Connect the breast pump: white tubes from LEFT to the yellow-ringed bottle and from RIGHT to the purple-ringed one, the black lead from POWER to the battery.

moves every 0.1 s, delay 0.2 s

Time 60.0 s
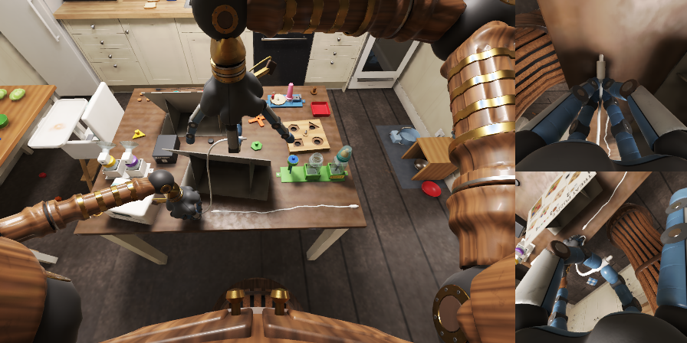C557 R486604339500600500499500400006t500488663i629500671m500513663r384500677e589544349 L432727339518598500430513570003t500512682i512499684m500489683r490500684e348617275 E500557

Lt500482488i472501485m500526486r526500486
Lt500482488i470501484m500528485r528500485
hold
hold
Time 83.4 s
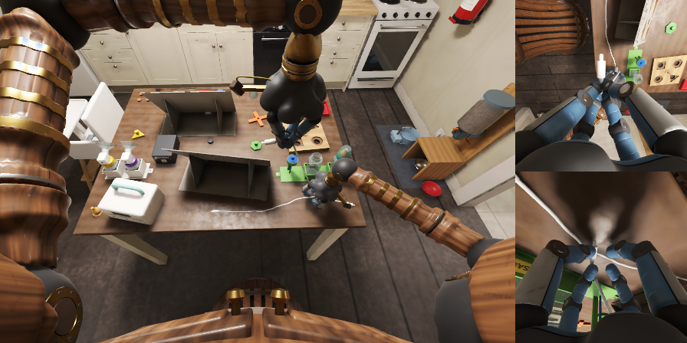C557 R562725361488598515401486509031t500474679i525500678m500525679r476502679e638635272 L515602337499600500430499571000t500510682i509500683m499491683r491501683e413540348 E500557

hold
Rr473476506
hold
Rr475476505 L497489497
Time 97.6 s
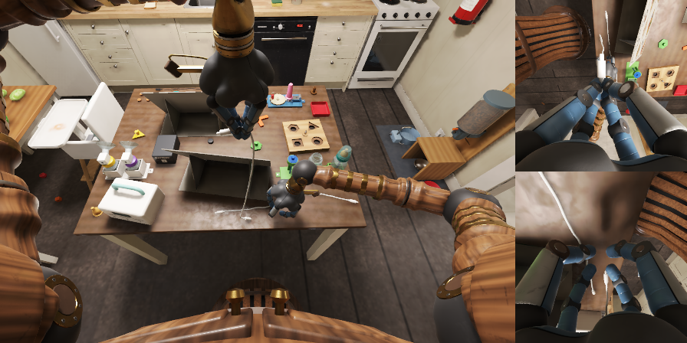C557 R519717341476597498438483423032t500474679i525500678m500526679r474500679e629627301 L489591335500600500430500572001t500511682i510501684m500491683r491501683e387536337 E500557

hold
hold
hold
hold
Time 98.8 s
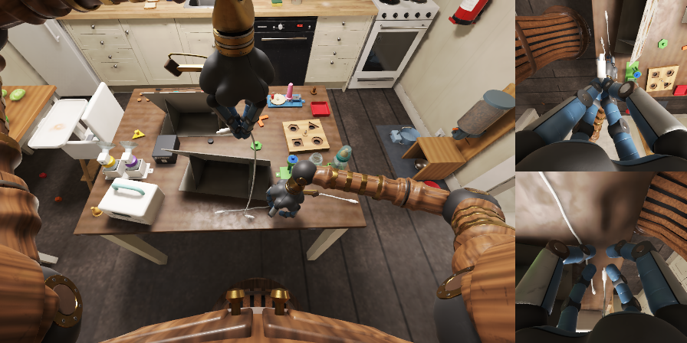C557 R518717341476597498438483423032t500474679i525500678m500526679r474500679e628627301 L489590335500600500430500572001t500511682i510501683m500491683r491501683e387536337 E500557

R488498497499500505500
R484498496499500508500
R480498495499500510500 L499499499
R477497494499500512500
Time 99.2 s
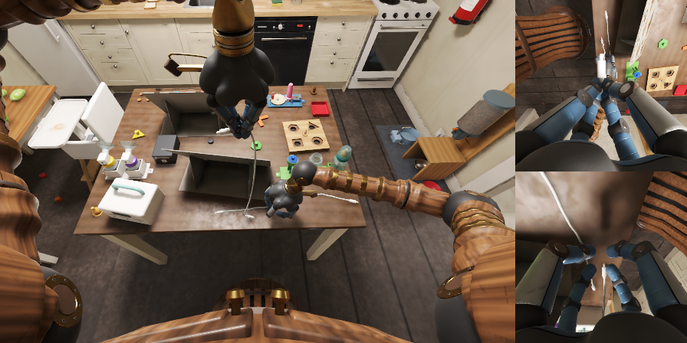C557 R515716341471596497439479423032t500474679i525500678m500526679r474500679e628628300 L489590335500600500430500572001t500511682i510501684m500491683r491501683e387536337 E500557

R476497495500500513500
R475498494499500513500
R476498494499500512500e493516487
R477498495499500512500
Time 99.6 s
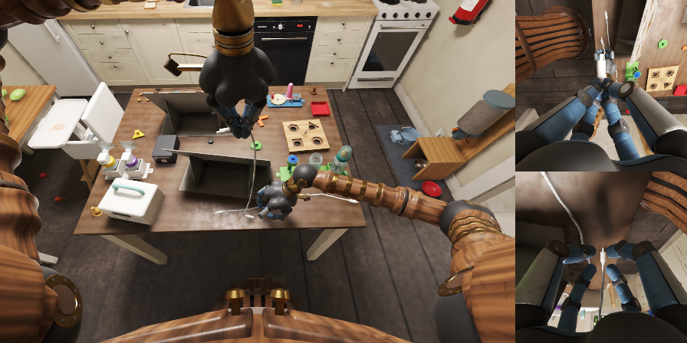C557 R505715339455589496444468424032t500474679i525500678m500526679r474500679e628633295 L489590335500600500430500572001t500511682i510501683m500491683r491501683e387536337 E500557

R478500495499500510500
R481502495500500508500
R485503497500500506500
R489504497500501504500
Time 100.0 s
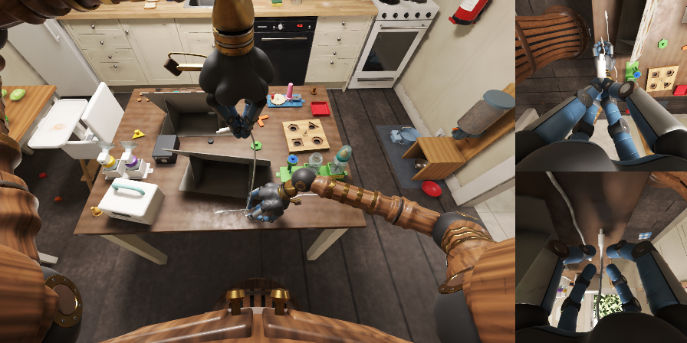C557 R494715337441580494450457424032t500474679i525500678m500526679r474500679e625639290 L489590336500600500430500572001t500511682i510501683m500491683r491501683e387536337 E500557

R494504498
R497503499
hold
hold
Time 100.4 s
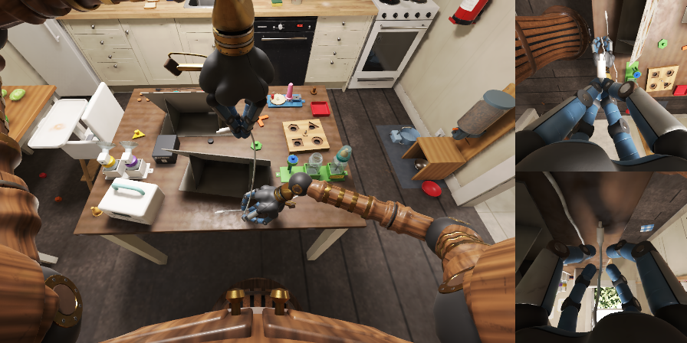C557 R489716336436576494452454425032t500474679i525500678m500526679r474500679e622642288 L489590336500600500430500572001t500511682i510501683m500491683r491501683e387536337 E500557

hold
R497502498500499500500
R495505498
R493507498500499499500
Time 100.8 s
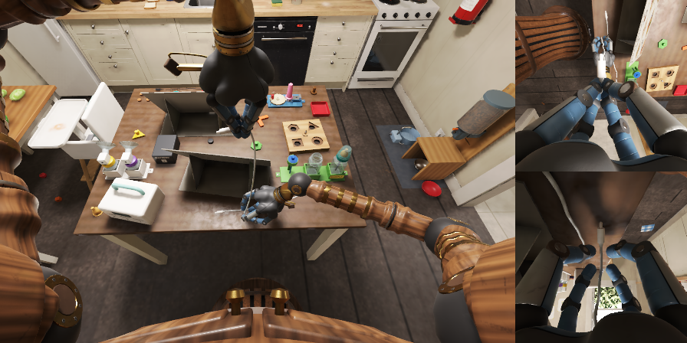C557 R489717336436576494453454425032t500474679i525500678m500526679r474500679e622642288 L489590336500600500430500572001t500511682i510501683m500491683r491501683e387536337 E500557

R491509498
R492508498501500499500
R494506499501500499500
hold
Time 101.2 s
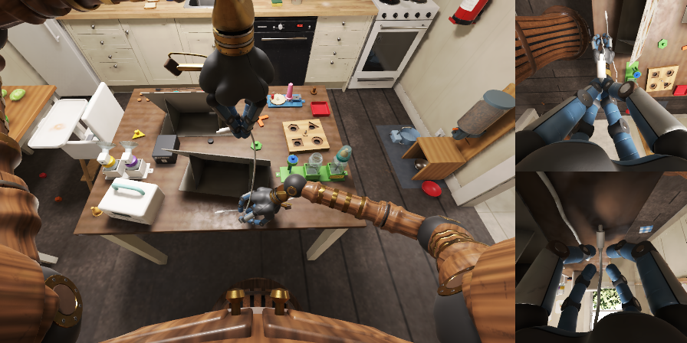C557 R485721336437577493453455424032t500474679i525500678m500526679r474500679e619644290 L489590336500600500430500572001t500511682i510501683m500491683r491501683e387536337 E500557

hold
hold
hold
hold
hold
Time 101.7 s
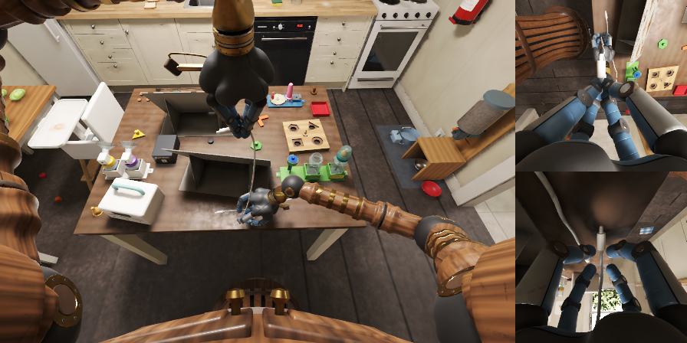C557 R484722336437577494453455424032t500474679i525500678m500526679r474500679e617645290 L489590336500600500430500572001t500511682i510501683m500491683r491501683e387536337 E500557

R501500499
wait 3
Rt500505500i496500500m500495500r505500500
hold
Rt500505500i496500500m500495500r506500500
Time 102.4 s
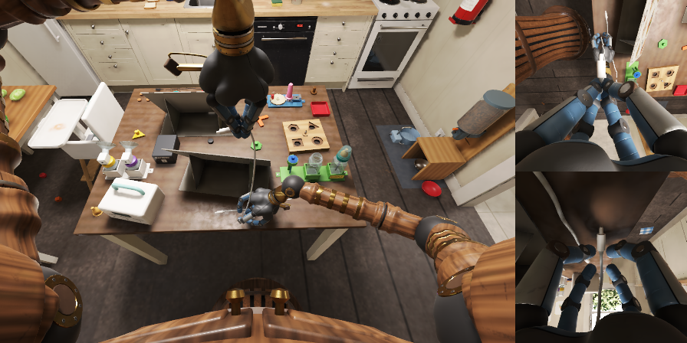C557 R485722336437577494453455424032t500475679i525500678m500526679r474500679e618645290 L489590336500600500430500572001t500511682i510501683m500491683r491501683e387536337 E500557

Rt500505500i495500500m500495500r506500500
Rt500505500m500495500r506500500
Rt500505500i495500500m500494500r506500499
Rt500505500i495500500m500494500r506500499
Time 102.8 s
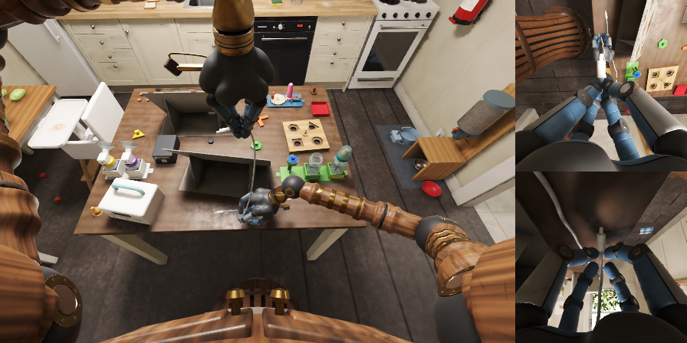C557 R485722336437577494453455424018t500482679i520500679m500520679r481500679e618645290 L489590336500600500430500572001t500511682i510501683m500491683r491501683e387536337 E500557

Rt500506500i498500500m500494500r506500500
Rt500506499i500500499m500494499r505500500
Rt500507499m500493499r506500500
Rt500508498m500492498r507500500
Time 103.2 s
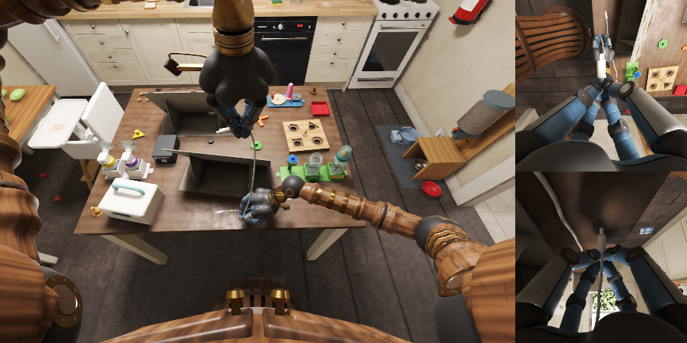C557 R485722336437577494453455424008t500486680i518501680m500514680r488500680e618645290 L489590336500600500430500572001t500511682i510501683m500491683r491501683e387536337 E500557

Rt500503498m500493499r508500500
Rt500504498m499494497r510501499
Rt500512494i487499494m499483491r515501490
Rt500517491i481499490m498477486r522501484
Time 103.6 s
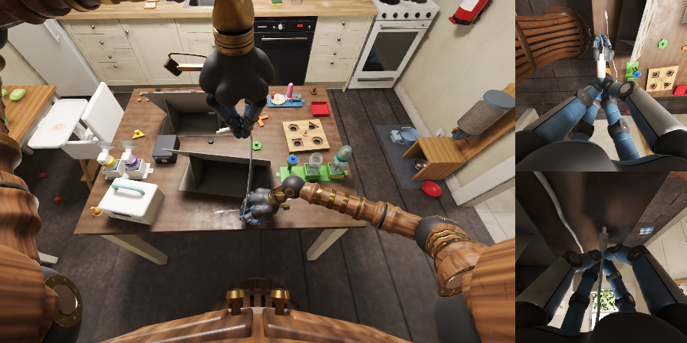C557 R485722336437577494453455424005t500488681i519501679m501513682r490499683e618645290 L489590336500600500430500572001t500511682i510501683m500491683r491501683e387536337 E500557

hold
Rr521499486
Rt500515491
Rt500516491m499478487r522499486
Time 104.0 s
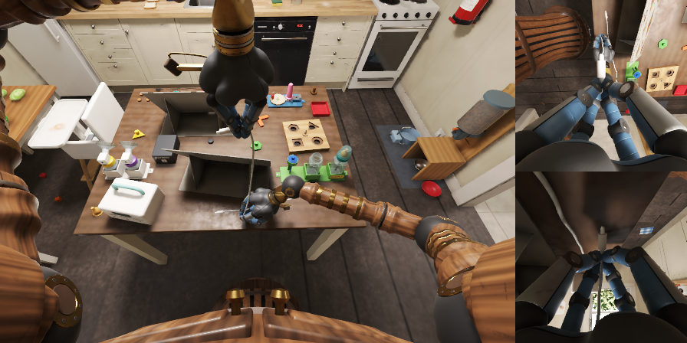C557 R485722336437577494453455424001t500490680i515501678m501511681r491501681e618645290 L489590336500600500430500572001t500511682i510501683m500491683r491501683e387536337 E500557

Ri485499491m499478486r523499485
Rt500517490i484499490m499477485r523499484
R501497499i483499490m499476485r524499484 L498500498
R505492499500500499500t500518489i483499489m499475484r525499483 L495502499
R511484499500500497500i482499489r526499483 L491504499
R517476500500500495500t500519489i481499488m499474483r526499482 L486507499
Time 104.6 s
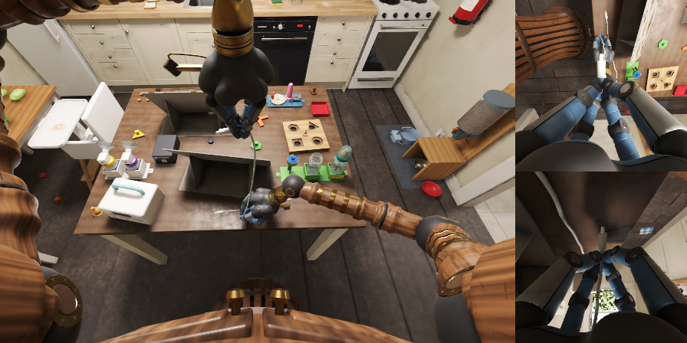C557 R485721336437578494453456424001t500490680i514501677m501511680r491501681e618644290 L489590335500600500430500572001t500511682i510501683m500491683r491501683e387536337 E500557

R524469501500501494500t500520488i479499487m499472481r528499480 L481510500
R528463502500501493500t500522486i476499484m499469478r532499477 L477512500e478515490
R530459502500501492500t500525484i473499482m499466475r535499474 L475512500500499500500e478517489
R531458501500500491500t500527482i471499479m499463472r538499471 L474513501
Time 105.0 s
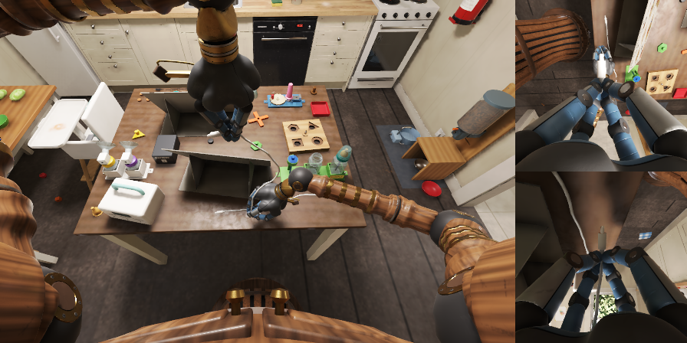C557 R494710336443582495448460424000t500491680i514501677m501511680r491501681e624638292 L482594336500600500430500572001t500511682i510501683m500491683r491501683e381538334 E500557

R531458502500500492500t500527481i470499478m499462471r539499469 L475513501
R531459502499500492500t500527481 L475513501
R532459501499501492500m499462470 L476513501
R531459502500501491500 L476513500
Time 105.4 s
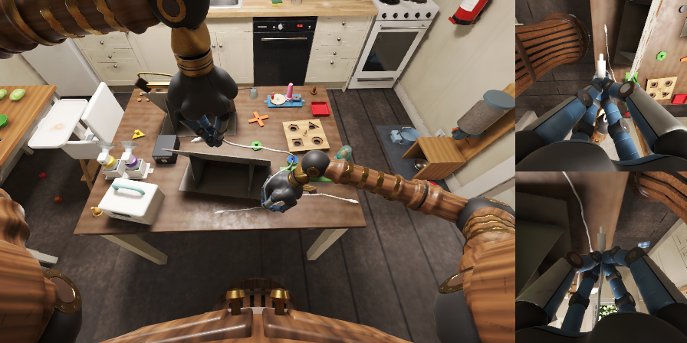C557 R509692338454589496443467425000t500491680i513501677m501510680r491501681e634626295 L471600337501600500430501571001t500511682i510501683m500491683r491501683e370545328 E500557

R531459502500500491500 L475513500501499501500
R531458501500500492500 L475513501
R531458501500501492500 L475512501e480516482
R531459502499501492500 L475512500
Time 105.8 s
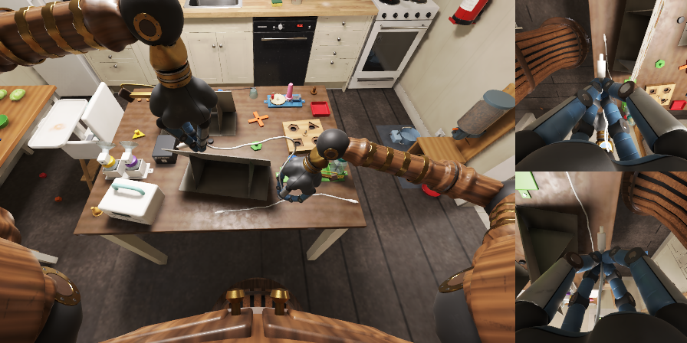C557 R523674339465594497438475426000t500492679i513501677m501510680r491501680e642612299 L460607338500600500429500571001t500511682i510501683m500491683r491501683e360550320 E500557

R531459502499500492500 L475513501
R531459502500500491500 L476513501
R531459502500501491500 L476513501t500478487i468499482m500531482r531499482
R531459501500501492500 L475513501t500479488i470499483m500529483r529499483
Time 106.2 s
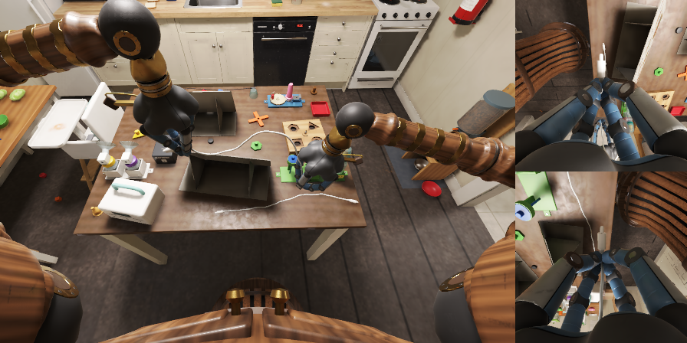C557 R538656340477597498434483426000t500492679i513501677m502510680r491501680e649596300 L449613339500600500429500571001t500511682i510501683m500491683r491501683e351557311 E500557

R531459502500501492500 L476513500500499500500m500529484r529499484
R531458502500501491500 L476512500t500477486i466499480m500533480r533499480
R529461501500501492500 L477511501t500478487i468499482m500531482r531499482
R525466501500500493500e504467498 L480510501t500479489i470499484m500529484r529499484
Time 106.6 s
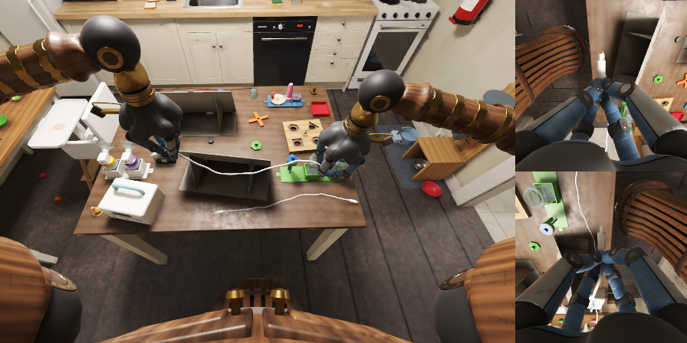C557 R552638341489599500431492428000t500492679i513501677m502510680r491501680e654580299 L438619340501600500429501570001t500511682i509501683m500491683r491501683e343562301 E500557

R520474501500500495500e502474498 L485508500t500481489i472499485m500527485r527499485
R514482501500501496500e500482500 L489505500
R509489500 L494502500e500505498
Rt500522486i477499484m498469478r532499477 L498501499e501504501
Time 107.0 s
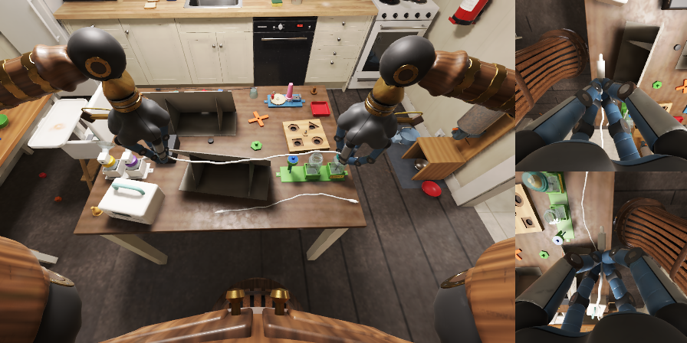C557 R563625342498600500430499428000t500492679i513501677m502510680r491501680e657566297 L430623341501600500429501570001t500511682i509500683m500491683r491501683e339566293 E500557

Rt500516490i485499490m498477485r524499484
Rt500514492i488499493m498480488r521499487
hold
hold
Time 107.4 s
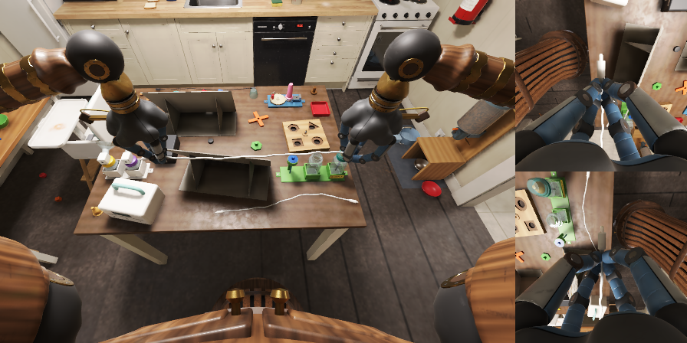C557 R564623342500600500430500429000t500491680i513501677m502511680r491501681e657564296 L429624341500600500429500570001t500511682i509500683m500491683r491501683e338567291 E500557

hold
hold
hold
L499499499
L498499499
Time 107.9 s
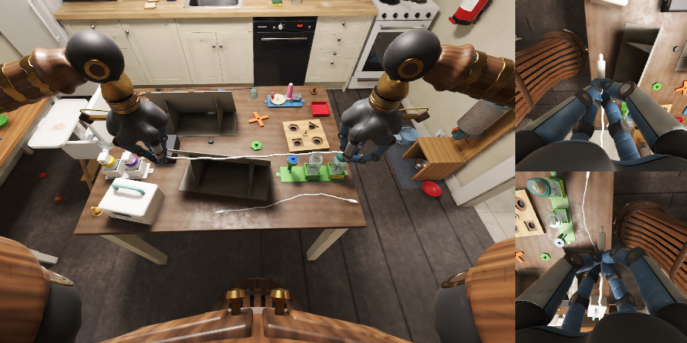C557 R564623342500600500430500429000t500491680i514501677m502511680r491501681e657563296 L429624341500600500429500570001t500511682i509500683m500491683r491501683e338567291 E500557

L498499499
L498500498
hold
hold
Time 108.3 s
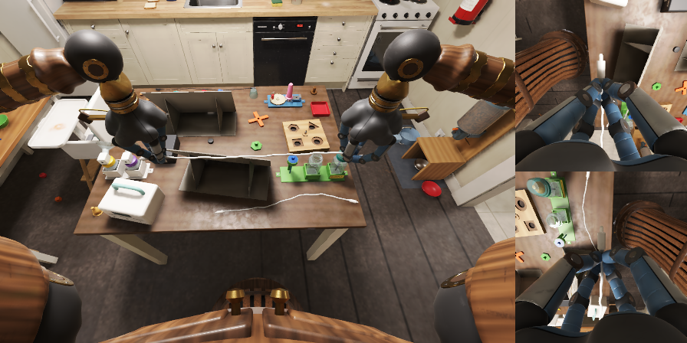C557 R564624342500600500430500429000t500491680i514501677m502511680r491501681e657563296 L428624341500600500429500570001t500511682i509500683m500491683r491501683e338567291 E500557

L500499499
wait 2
L498499499
L497499498
L497499498
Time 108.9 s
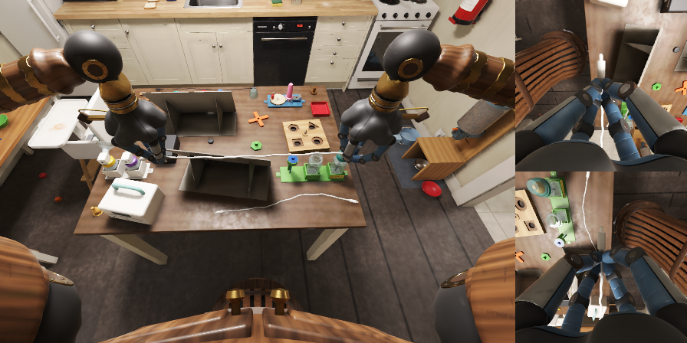C557 R564624342500600500430500429000t500491680i514501677m502511680r491502681e657563296 L428624341500600500429500570001t500511682i509500683m500491683r491501683e338567290 E500557

Rt500516490i484499490m498476485r525498484 Lt500480488i470500483m500529483r529499483
Rt500519488i480499487m498472481r528498480 L498500499t500477486i466500480m500533480r533499480
Rt500521486i477499484m498469478r532498477 Lt500475485i463500477m500537477r537499477
Rt500523484i474499482m498466475r535498474 Lt500473483i459500474m500541474r541499474
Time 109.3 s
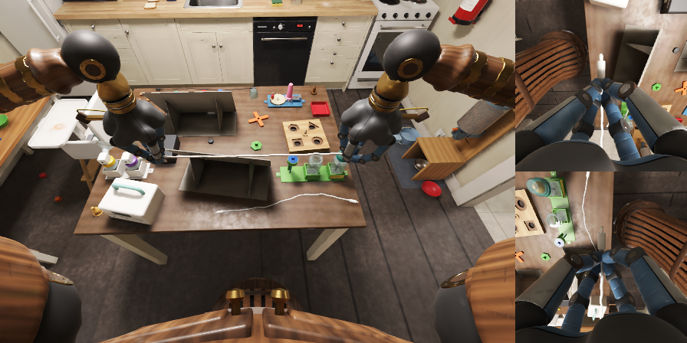C557 R564623342500600500430500429000t500491680i513501677m502511680r491502681e657563296 L427624341500600500429500570000t500511682i509500683m500491683r491501683e337567290 E500557

Rt500526482i471499479m498463472r538498470 Lt500470481i456500470m500544470r544499470
Rt500527482i470499478m498462471r539498469 Lt500468478i452500466m500548466r548499466
L498499499
L497499499
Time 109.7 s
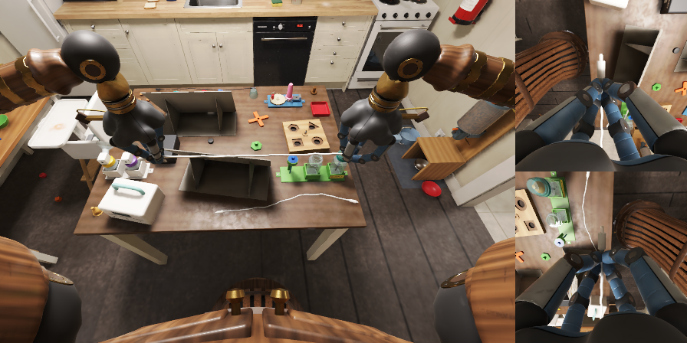C557 R564624342499600500430500429000t500492679i513501677m502510680r491502681e657563296 L427624341500600500429500570000t500511682i509500683m500491683r491501683e337567289 E500557

L497499498
Rr539498469
hold
hold
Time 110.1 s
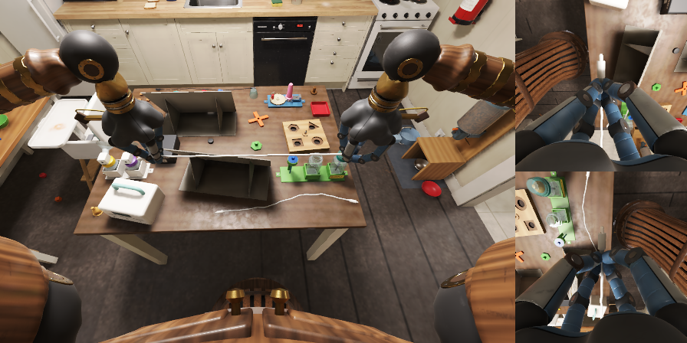C557 R564624342499600500430500429000t500492679i513502677m502510680r491502681e657563297 L427624341500600500429500570000t500511682i509500683m500491683r491501683e337567289 E500557

hold
hold
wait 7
B500502500
B500508500
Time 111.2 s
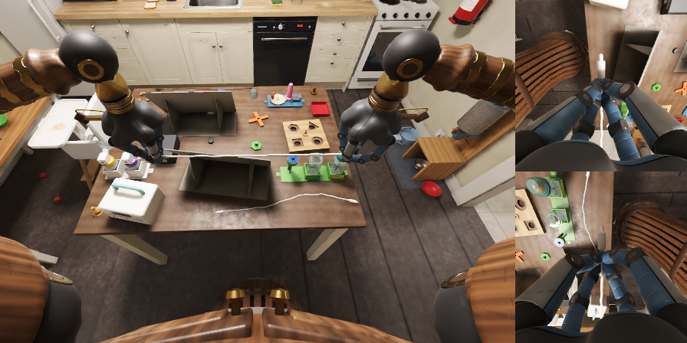C557 R564624342499600500430500429000t500492679i513502676m502510680r491502681e657563297 L427624341500600500429500570000t500511682i509500683m500491683r491501683e337567289 E500557

B499515500
B499522500
B499528501
B499535501
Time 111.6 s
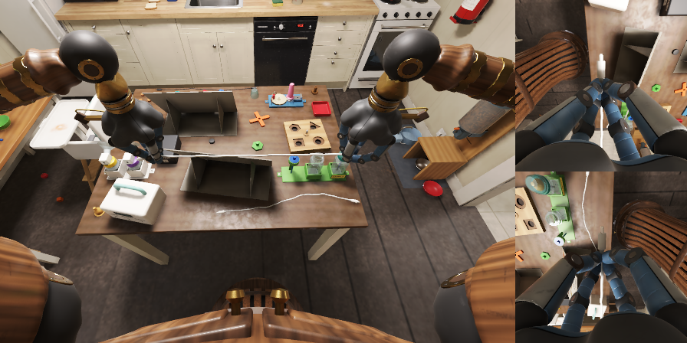C557 R563624342499600500430499429000t500492679i513502676m502510680r491502681e655563296 L426623341500600500429500570000t500511682i509500683m500491683r491501683e335567289 E500557

B498541501
B498546501
B498550501
B498554500
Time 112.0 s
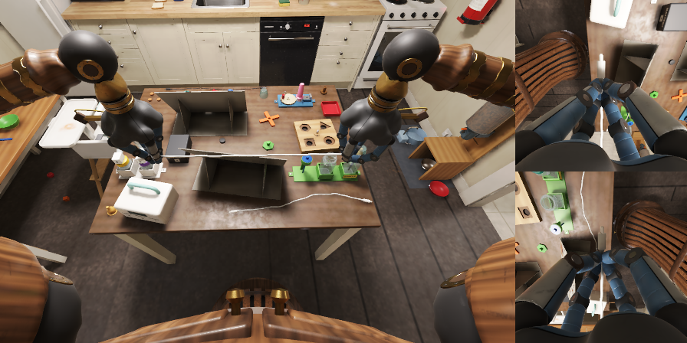C557 R563624342499600500430500429000t500492679i513502676m502510680r491502681e656563297 L426624341500600500429500570000t500511682i509500683m500491683r491501683e336567288 E500557

B498557501
B498560501
B497562501
B497563501
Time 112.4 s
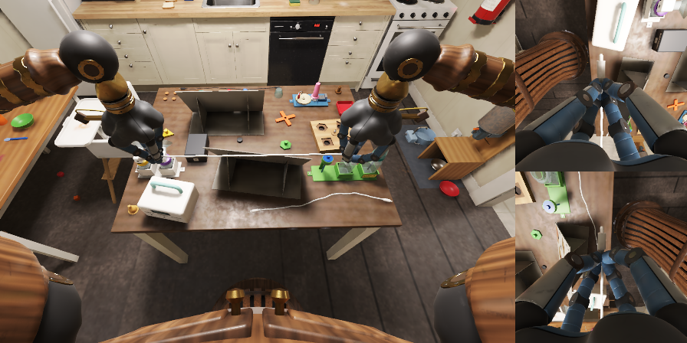C557 R563624342499600500430500429000t500492679i513502676m502510680r491502681e657564296 L426624341500600500429500570000t500511682i509500683m500491683r491501683e336567289 E500557

B497564502
B498563501
B498562501
B497560501
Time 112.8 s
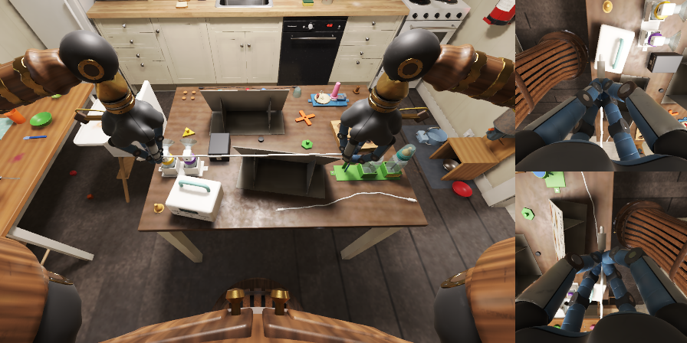C557 R564623342499600500430500429000t500492679i513502676m502510680r491502681e657563296 L427624341500600500429500570000t500511682i509500683m500491683r491501683e337567289 E500557

B497557501
B498553501
B498549501
B498544501
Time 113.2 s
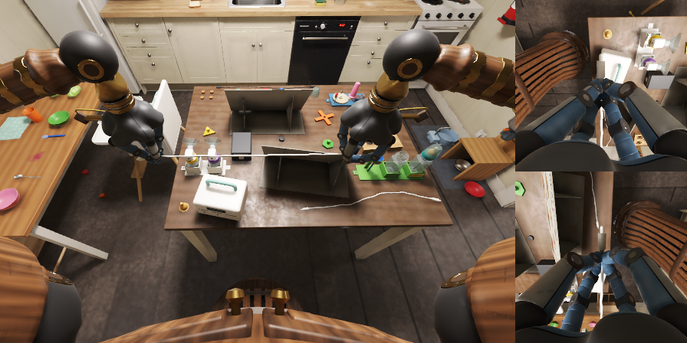C557 R564623342500600500430500429000t500492679i512502676m502510680r491502681e658563296 L427624341501600500429500570000t500511682i509500683m500491683r491501683e338567289 E500557

B499539501
B499533500
B499527500
B499520501
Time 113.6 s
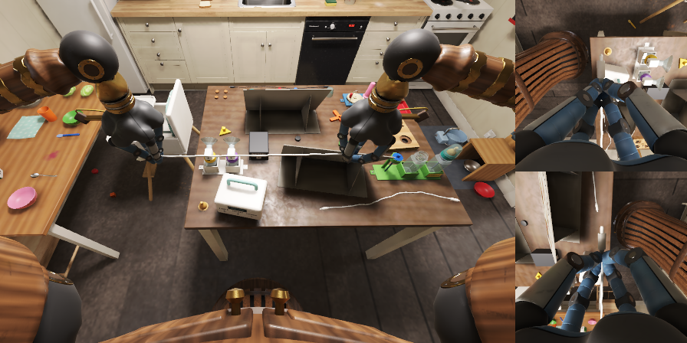C557 R564623343500600500430500429000t500492679i512502676m502510680r491502681e658563297 L427624341501600500429500570000t500511682i509500683m500491683r491501683e338567289 E500557

B499513500
B500506500
hold
hold
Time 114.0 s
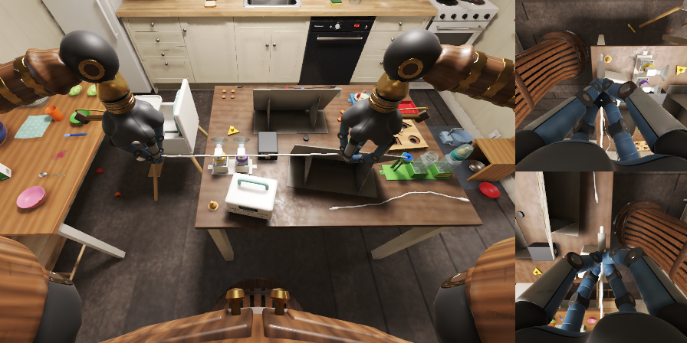C557 R564623342500600500430500429000t500492679i512502676m502510680r491502681e659564296 L427624341501600500429501570000t500511682i509500683m500491683r491501683e338567289 E500557

hold
hold
hold
R494503497501498500500 L499500498500502500500
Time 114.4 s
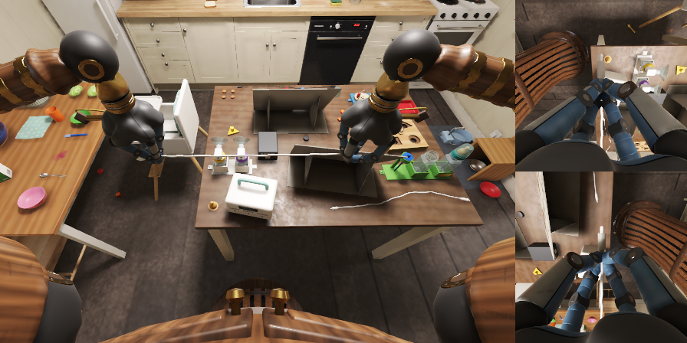C557 R564624342499600500430500429000t500492679i512502676m502510680r491502681e657563296 L427624341500600500429500570000t500511682i509500683m500491683r491501683e337567289 E500557

R489508495501496500500 L500501499500505500500
R483514493502493499500t500524483i474498481m498465474r536498472 L502503500500508500500t500470480i456499470m500544470r544499470
R476520491503490499500t500518488i481498487m498472481r528498480 L503504501500511500500t500476485i465499478m500535478r536499478
R469526488503487499500t500514492i487498492m498478487r523498486 L504504501500514500500t500481489i473499485m500527485r527499485
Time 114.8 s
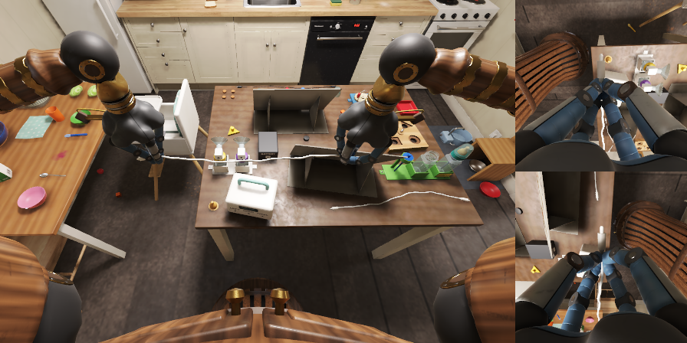C557 R561625342499600501432500427000t500492679i513502676m502510680r491502681e656565298 L427624341500600500431500573000t500511682i509501683m500491683r491501683e337567289 E500557

R465529487504485499500t500515491 L504505501500517500500t500479488i469500482m500531482r531499482
R462530486504485499500t500517489i483499489m498474483r526498482e475514532 L504506501501518500500t500476486i465500479m500535479r535499479
R462530486504485498500t500520487i479499486m498471480r530499479 L504506501501517500500t500474483i461500475m500539475r539499475
R463530486504485498500t500522485i476499483m498468477r533499475 L504505500500517500500t500471482i457500472m500543472r543499472
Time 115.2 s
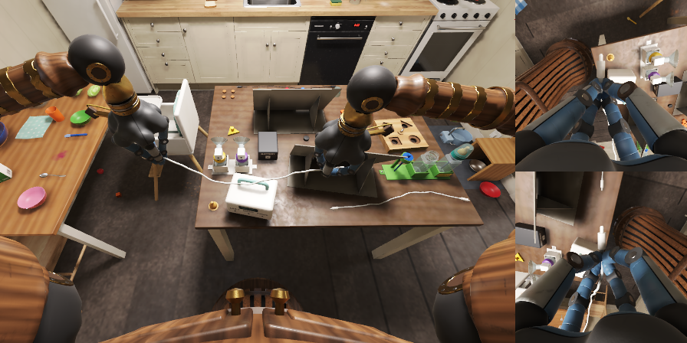C557 R549637338501600505447505415000t500491680i513501677m502510680r491501681e649571309 L428626342500600499448501585001t500511682i509500683m500491683r491501683e338568291 E500557

R463530486504485499500t500525483i473499481m498465474r536499472 L504505501500517500500t500469479i454500468m500546468r546499468
R464530486504485498500t500527481i471499478m498462470r539499469 L505505501501517500500t500468478i453500466m500548466r548499466
R464530486504485498500 L505505501501517500500
R464530487504485498500 L505506501500517500500
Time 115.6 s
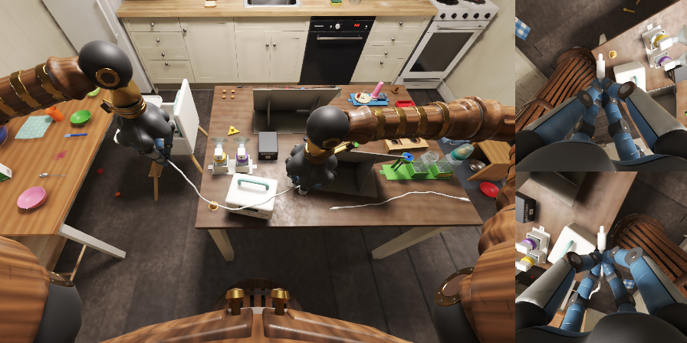C557 R532651332502599511469512406000t500492679i513501676m502510680r491501680e634578324 L430629343500600500473500596000t500511682i509501683m500491683r491502683e339570293 E500557

R464531488504485497500m498462471 L505506502500517499500e505509506
R463531488504485497500 L505506502500517499500
R463531489504485497500 L505506502500517500500
R464531489503485497500 L506506503501517500500
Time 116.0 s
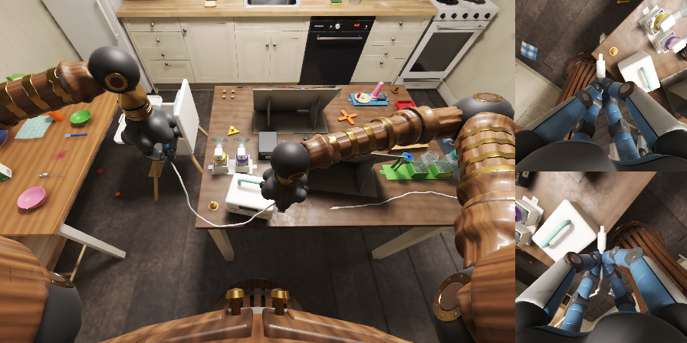C557 R516665327504598518492518402000t500492679i512502676m502510680r491502681e613586337 L432632344500600500499500600000t500511682i508501683m499492683r491502683e341572295 E500557

R465531489503485497500 L506505503501517500500
R465531489504486496500 L506506503501517500500
R465531490504486496500 L507506503500517500500
R464531490503485496500 L507506503500517500500
